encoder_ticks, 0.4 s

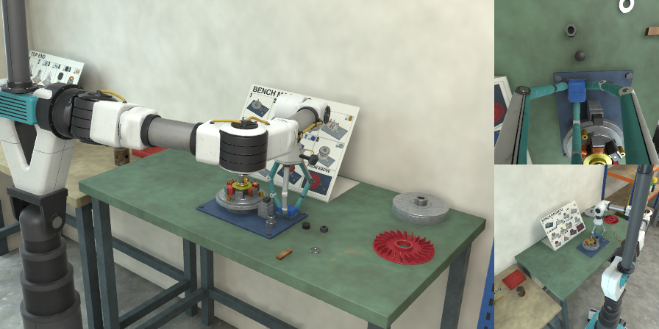R joints 77 88 -77 94 -91 87 46, 434 -520 33, 0 0 -100, -77 64 0, 41, tips 0 -28 199, 24 13 199, -23 13 198. Torso joints 314. Base. Camera -921 -1222 791, 79 49 -38, 53 -85 1
2928,3053,1176,3122,1012,3037,2569,41,0,-28,199,24,13,199,-23,13,198,314,0,0,2048

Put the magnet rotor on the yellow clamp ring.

2933,3053,1182,3124,1013,3047,2570,45,0,-29,199,25,14,199,-25,14,199,314,0,0,2048
